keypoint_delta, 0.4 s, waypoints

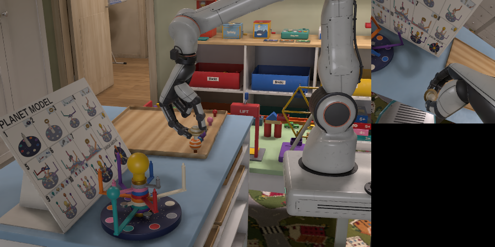R 15 461 1270, 49 84 -23, -75 54 37, 26, tips 21 42 176, 34 88 178, 9 89 177, -14 61 80, -31 60 73. Base. Camera 590, -1 33 94, 100 2 0

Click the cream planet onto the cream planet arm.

R472475339500507530518492510t501514497i499493498m500494498r499500500l501499500 B500500500
